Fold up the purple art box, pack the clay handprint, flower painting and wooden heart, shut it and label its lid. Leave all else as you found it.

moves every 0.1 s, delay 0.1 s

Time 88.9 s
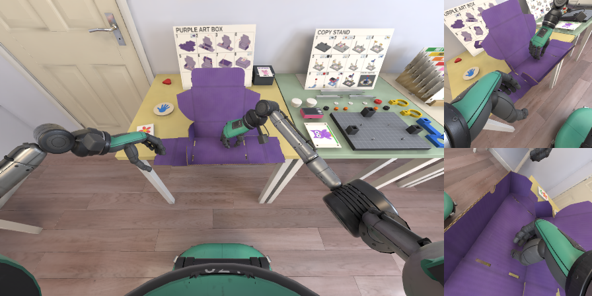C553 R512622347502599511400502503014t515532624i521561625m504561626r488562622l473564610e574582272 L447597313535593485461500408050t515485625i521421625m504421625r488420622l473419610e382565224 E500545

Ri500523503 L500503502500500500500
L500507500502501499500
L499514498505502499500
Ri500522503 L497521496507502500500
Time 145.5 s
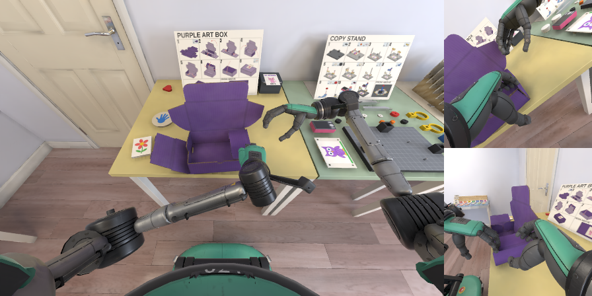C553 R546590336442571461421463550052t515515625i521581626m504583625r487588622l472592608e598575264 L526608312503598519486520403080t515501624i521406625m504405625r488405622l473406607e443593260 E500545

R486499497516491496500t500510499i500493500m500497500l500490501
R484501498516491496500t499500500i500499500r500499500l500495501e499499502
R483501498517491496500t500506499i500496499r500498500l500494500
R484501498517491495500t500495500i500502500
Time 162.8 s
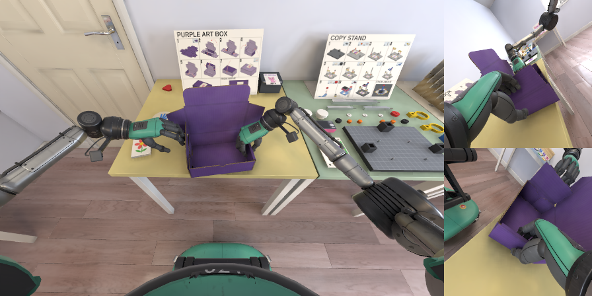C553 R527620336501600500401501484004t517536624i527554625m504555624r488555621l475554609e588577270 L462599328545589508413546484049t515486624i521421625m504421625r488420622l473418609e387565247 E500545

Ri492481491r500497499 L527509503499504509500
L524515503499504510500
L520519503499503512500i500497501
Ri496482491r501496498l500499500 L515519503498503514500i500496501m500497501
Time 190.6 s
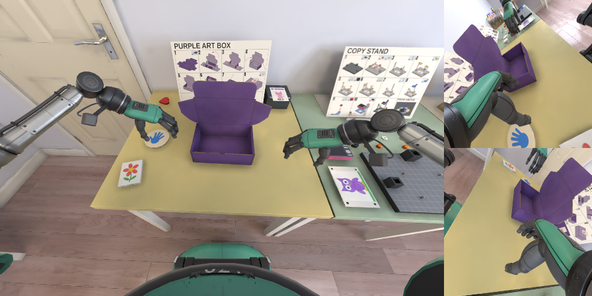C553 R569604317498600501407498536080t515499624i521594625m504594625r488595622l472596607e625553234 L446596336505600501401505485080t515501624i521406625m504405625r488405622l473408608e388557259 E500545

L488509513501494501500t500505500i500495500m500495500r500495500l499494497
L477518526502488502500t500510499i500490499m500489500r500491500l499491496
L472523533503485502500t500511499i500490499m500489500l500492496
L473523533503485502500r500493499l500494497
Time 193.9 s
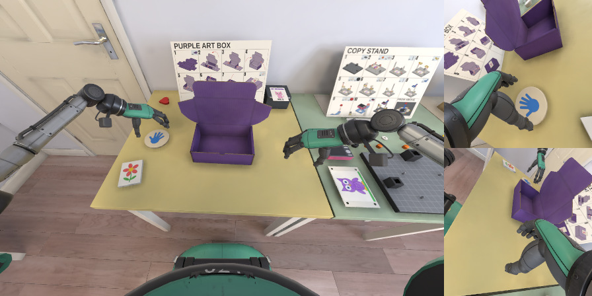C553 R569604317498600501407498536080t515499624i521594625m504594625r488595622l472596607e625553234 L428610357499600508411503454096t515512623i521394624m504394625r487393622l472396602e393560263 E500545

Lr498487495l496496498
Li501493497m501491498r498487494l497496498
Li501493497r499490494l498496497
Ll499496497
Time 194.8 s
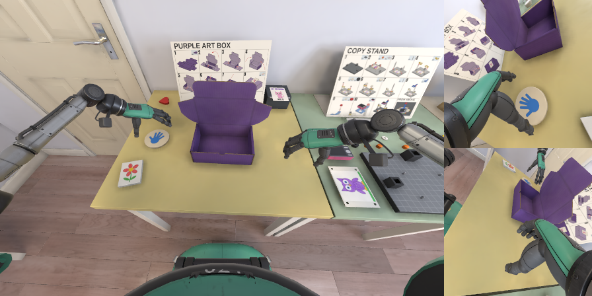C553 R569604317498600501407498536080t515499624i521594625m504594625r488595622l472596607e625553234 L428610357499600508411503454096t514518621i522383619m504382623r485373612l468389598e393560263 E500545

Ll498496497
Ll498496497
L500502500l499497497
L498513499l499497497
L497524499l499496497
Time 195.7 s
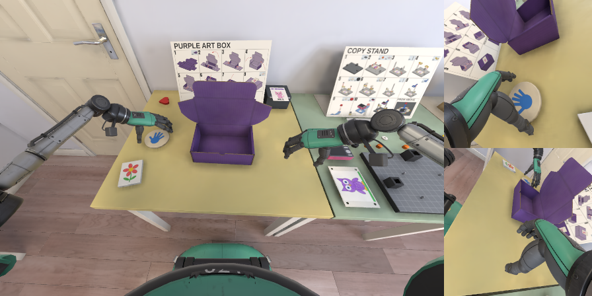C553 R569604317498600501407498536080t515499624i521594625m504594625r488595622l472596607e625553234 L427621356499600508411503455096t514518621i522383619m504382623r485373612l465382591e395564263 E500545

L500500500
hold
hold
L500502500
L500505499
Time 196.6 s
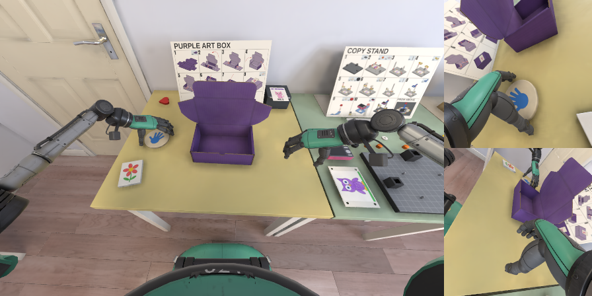C553 R569604317498600501407498536080t515499624i521594625m504594625r488595622l472596607e625553234 L427624356499600508411503455096t514519621i522383619m504382623r485373612l465382591e396565263 E500545

L500506500
L500499500t498499500
Lt497496501
Lt496494502
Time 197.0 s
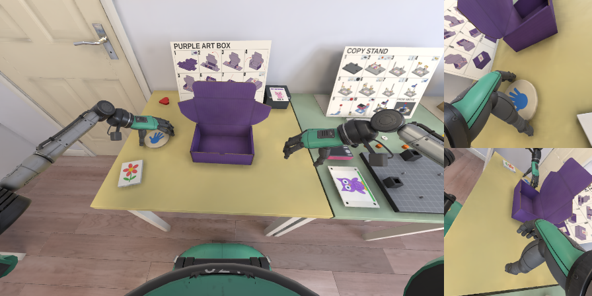C553 R569604317498600501407498536080t515499624i521594625m504594625r488595622l472596607e625553234 L427624356499600507411502455096t513518620i522383619m504382623r485373612l465382591e396565263 E500545

Lt499498501
Lt497496501
L500500499t495497500
Lt500499501i499508504m500511503
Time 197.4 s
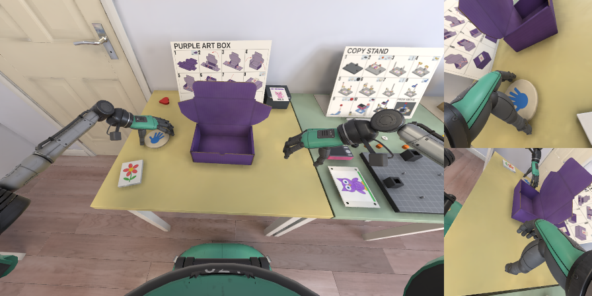C553 R569604317498600501407498536080t515499624i521594625m504594625r488595622l472596607e625553234 L427624356499600508411502454096t509516621i522383619m504382623r485373612l465382591e396565263 E500545

Lt504506498i499513505m499514503
Lt505509497i500513505m499514503
Lt505502500i501514505m499514502
Lt504488504i500495498m500503500
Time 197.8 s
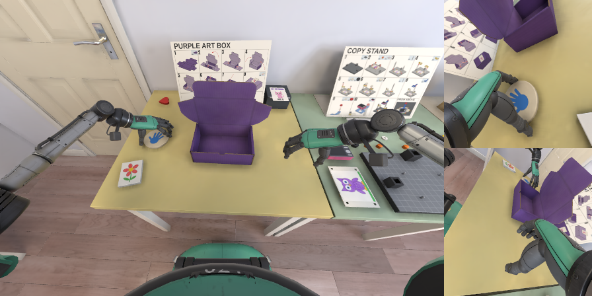C553 R569604317498600501407498536080t515499624i521594625m504594625r488595622l472596607e625553234 L427624356499600508411503455096t513522619i522399626m503395626r485373612l465382591e396565263 E500545

Lt504483505i499492497m501497499
Lt504479505i499494498m501504499
Lt503478504i500502501m501515501
Lt500493503i501514504m500515502
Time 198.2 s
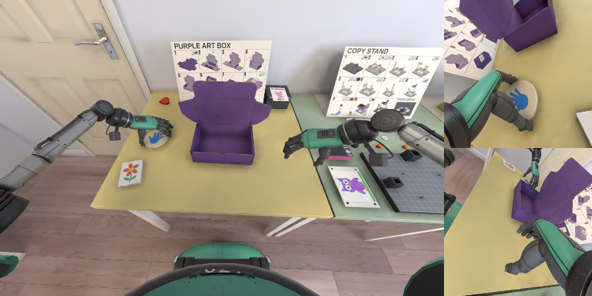C553 R569604317498600501407498536080t515499624i521594625m504594625r488595622l472596607e625553234 L426624356499600508411502454096t516512622i521395624m504395625r485373612l465382591e396565263 E500545

Lt500492503i503514504m500514502
Lt499491503i503514503
Lt500486504i503514503m500508500
Lt500485504i501514502m500506500
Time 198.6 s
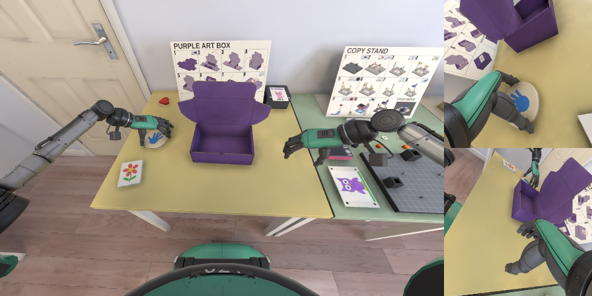C553 R569604317498600501407498536080t515499624i521594625m504594625r488595622l472596607e625553234 L427623357499600508411503454096t516517621i524402627m504400627r485373612l465382591e396565263 E500545

L498503499i500514502
L499504499i498514502
L499505499
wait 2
L498496499
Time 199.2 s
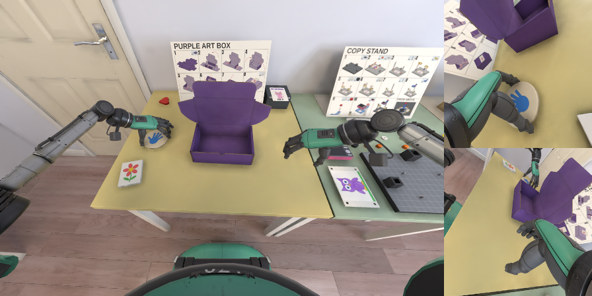C553 R569604317498600501407498536080t515499624i521594625m504594625r488595622l472596607e625553235 L427624357499600508411503455096t515516621i524402627m504400626r485373612l465382591e396565263 E500545

L498488499
L499481501
L500479500
L501486499
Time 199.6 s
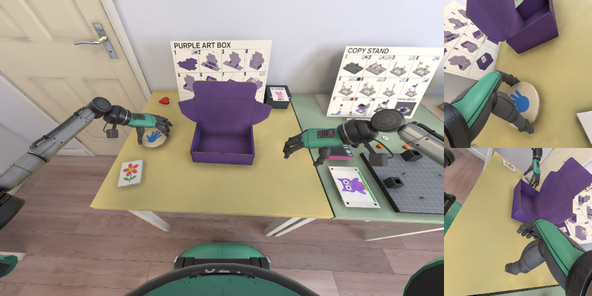C553 R569604317498600501407498536080t515499624i521594625m504594625r488595622l472596607e625553234 L427619356499600508411503454096t515517621i524403627m504400626r485373612l465382591e394563263 E500545

hold
L500499500
hold
L500496500
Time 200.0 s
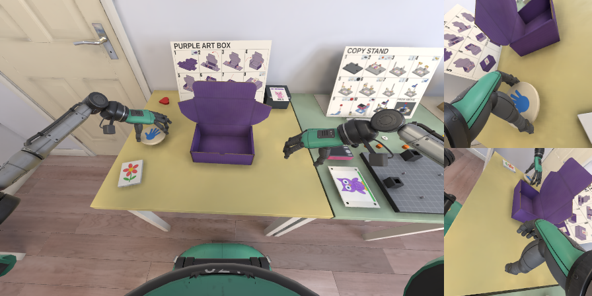C553 R569604317498600501407498536080t515499624i521594625m504594625r488595622l472596607e625553234 L427616356499600508411503454096t515517621i524403627m504400626r485373612l465382591e394563263 E500545

L499477499500504500500
L501458497499509500500
L515460491500512500500
L532477483500513500500
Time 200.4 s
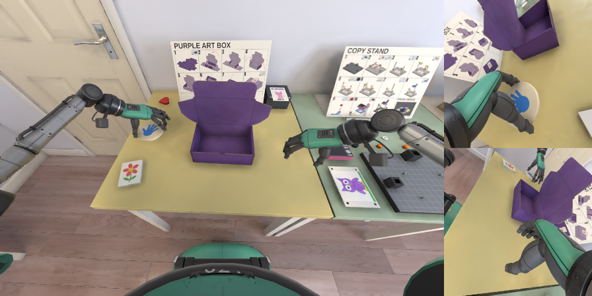C553 R569604317498600501407498536080t515499624i521594625m504594625r488595622l472596607e625553234 L427608356500600507408503460096t515517621i524403627m504400626r485373612l465382591e393560264 E500545

L543490476499513500500
L548494474499513500500e501502500
L550496474500513500500
L550496476500513500500
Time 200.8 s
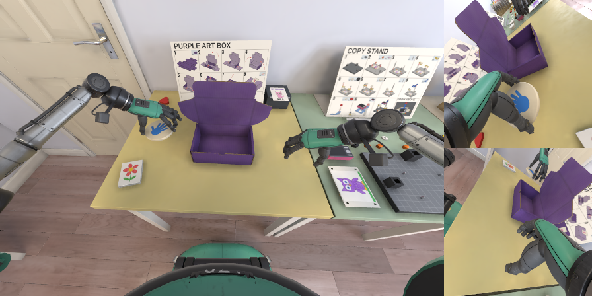C553 R569604317498600501407498536080t515499624i521594625m504594625r488595622l472596607e625553234 L446601346501600507402502480096t515517621i524403627m504400626r485373612l465382591e393560264 E500545

L552497483500511499500
L553497492500508499500
L555498498500506500500
L556498502500505500500
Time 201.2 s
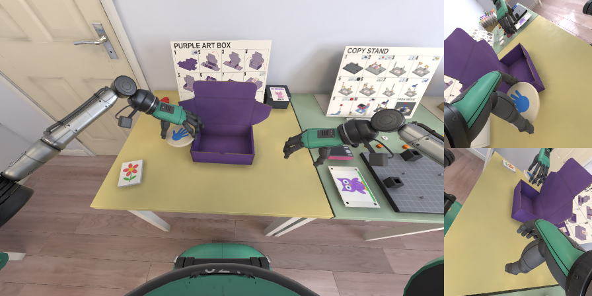C553 R569604317498600501407498536080t515499624i521594625m504594625r488595622l472596607e625553234 L468600340502600507400502494096t515517621i524403627m504400626r485373612l465382591e402564271 E500545

L557499503500504500500
L555501503500504499500
L549510503e532503517
L541522503
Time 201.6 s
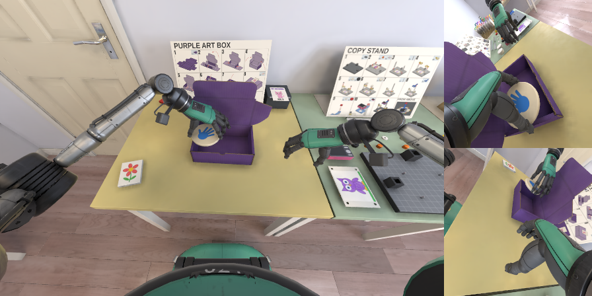C553 R569604317498600501407498536080t515499624i521594625m504594625r488595622l472596607e625553234 L491601342503600506400503501096t515517621i524403627m504400626r485373612l465382591e416566280 E500545

L524531502501501500500
L508537501
L500539501
L499536501
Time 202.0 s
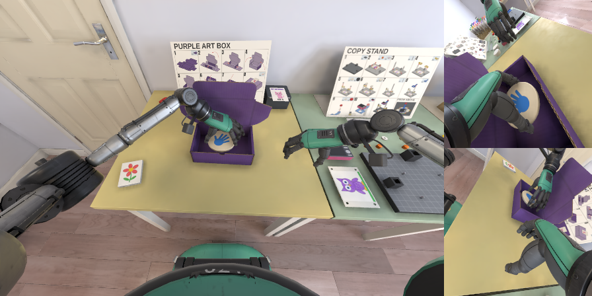C553 R569604317498600501407498536080t515499624i521594625m504594625r488595622l472596607e625553234 L500615343502600506400502502096t515517621i524403627m504400626r485373612l465382591e423571280 E500545

L500522501
L500508500
hold
hold
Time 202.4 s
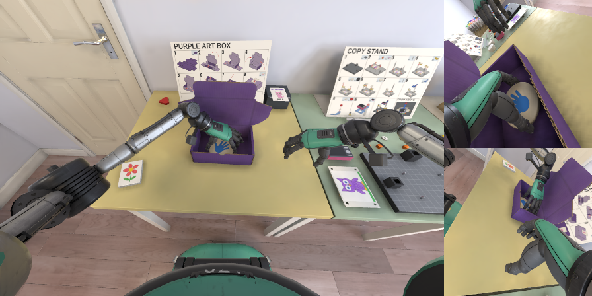C553 R569604317498600501407498536080t515499624i521594625m504594625r488595622l472596607e625553234 L500623343502600506400502502096t515517621i524403627m504400626r485373612l465382591e424572279 E500545

hold
hold
L500500500
L500502500
L500504500
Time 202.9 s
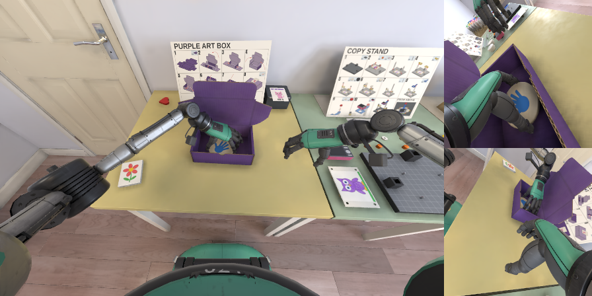C553 R569604317498600501407498536080t515499624i521594625m504594625r488595622l472596607e625553234 L500623343503600506400502502096t515517621i524403627m504400626r485373612l465382591e424573279 E500545

L500499500
hold
L500499500
hold
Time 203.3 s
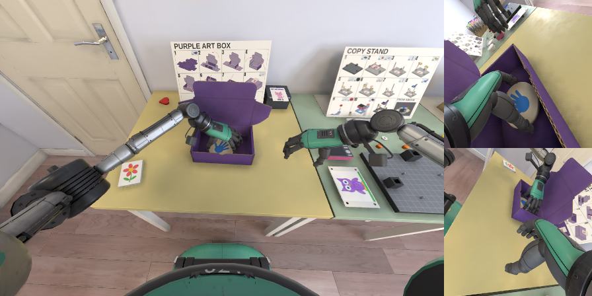C553 R569604317498600501407498536080t515499624i521594625m504594625r488595622l472596607e625553234 L500623343503600506400503502096t515517621i524403627m504400626r485373612l465382591e424573279 E500545

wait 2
Lt499502499i499500500m500495500
Lt499501500i502487496m500486498
Lm500486497
Li503487495m500486496
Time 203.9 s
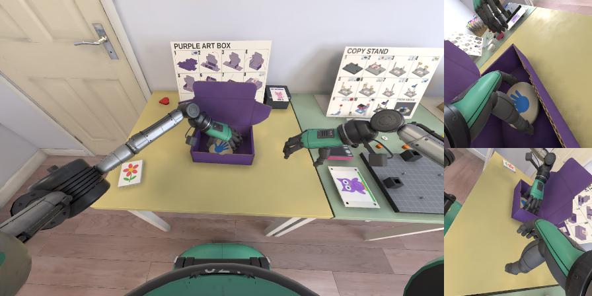C553 R569604317498600501407498536080t515499624i521594625m504594625r488595622l472596607e625553234 L500623343502600506400502502096t515519620i525397625m504392626r485373612l465382591e424573279 E500545

Li501490496m500493499
Li500495497m500497500
Li500499500m500500501
Li500501500
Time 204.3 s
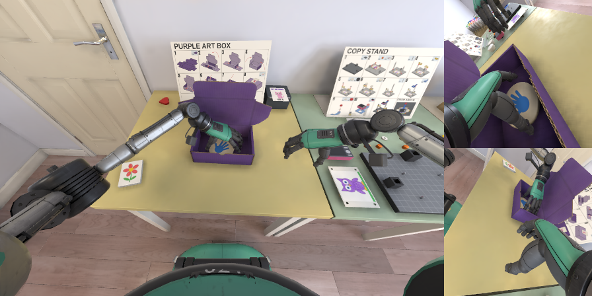C553 R569604317498600501407498536080t515499624i521594625m504594625r488595622l472596607e625553234 L500623343502600506400502502096t515519621i526387621m503382624r485373612l465382591e424572279 E500545

hold
hold
Li499504502
hold
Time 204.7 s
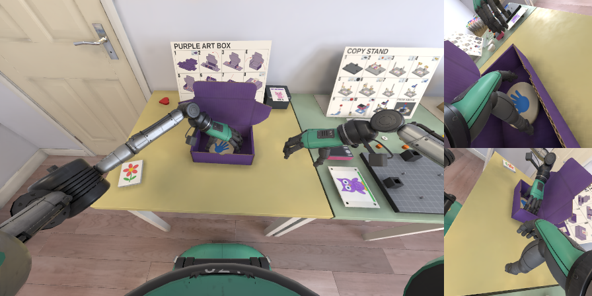C553 R569604317498600501407498536080t515499624i521594625m504594625r488595622l472596607e625553234 L500623343502600506400502502096t515519621i526387621m503383624r485373612l465382591e424572279 E500545

L500497500t500491503i495510504m501514501r502523509l504509508
L500479499t500490504i495512504m501512502r502528509l507519514
L499458499t500486504i496512503m500511501r502525507l507519513
L498448498500499499500t500497501i499501500r501505502l504508505
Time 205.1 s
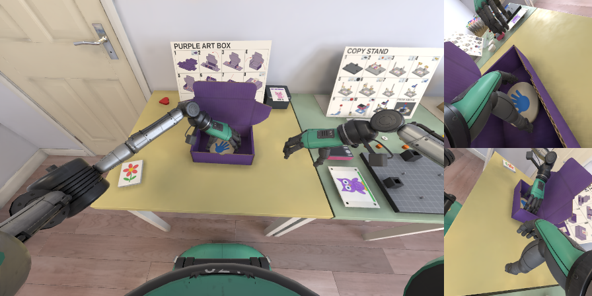C553 R569604317498600501407498536080t515499624i521594625m504594625r488595622l472596607e625553234 L500618343502600507400502502096t515511623i521398625m504394625r487396621l470394601e422570280 E500545

L493452497499499500500l501500500
L477466498497499501500
L460481498495499502500i500498500
L449493498
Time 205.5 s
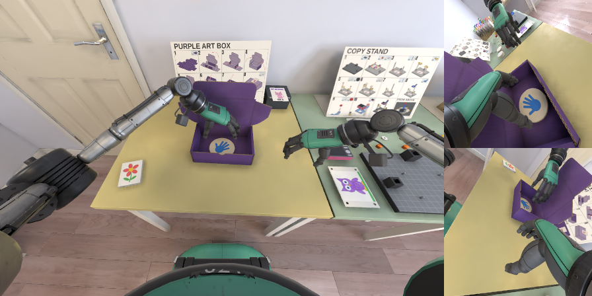C553 R569604317498600501407498536080t515499624i521594625m504594625r488595622l472596607e625553234 L493600342502600504400502500096t515509624i521397625m504396625r487396622l472397603e415565280 E500545

L447498497498499501500
L447500497499498500500e468493481
L448500497500498500500
L448501494500498500500
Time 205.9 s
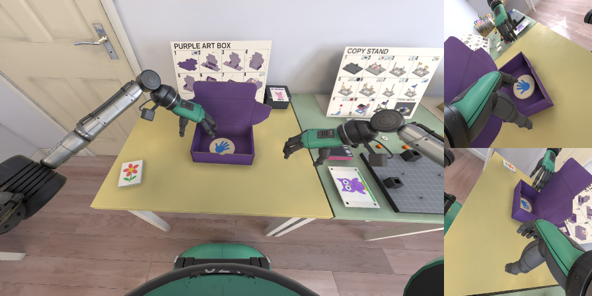C553 R569604317498600501407498536080t515499624i521594625m504594625r488595622l472596607e625553234 L471599341501600502400501498096t515510624i521397625m504396625r487396622l472397603e402563272 E500545

L450501489499497500500
L452502482499496500500
L453502476499496500500
L454503473500496501500
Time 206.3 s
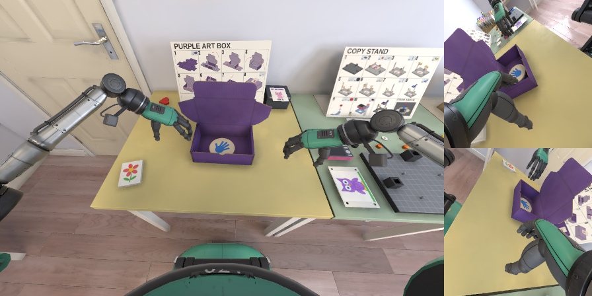C553 R569604317498600501407498536080t515499624i521594625m504594625r488595622l472596607e625553234 L451600335502600502400502493096t515510624i521397625m504396625r487396622l472397603e390560259 E500545

L455503473500496501500
L455503473499496500500e473472462
L454502473499495500500
L454503472499495500500
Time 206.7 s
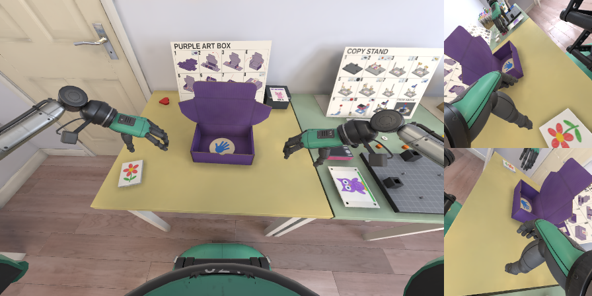C553 R569604317498600501407498536080t515499624i521594625m504594625r488595622l472596607e625554234 L431600323501600502401501487096t515510624i521397625m504396625r487396622l472397603e378548243 E500545

L458505474499496500500
L470519481499495500500
L483530490500494500500
L493525496500495500500
